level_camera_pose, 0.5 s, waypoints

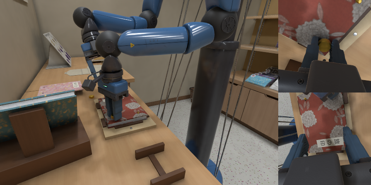R -127 167 558, 36 86 -36, -90 22 -37, 66. L -82 273 441, 0 100 0, 72 0 -69, 24. Base. Camera 323, 0 40 92, 100 0 0
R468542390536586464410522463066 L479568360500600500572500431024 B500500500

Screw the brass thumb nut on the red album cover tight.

L479568360500600500546500411035
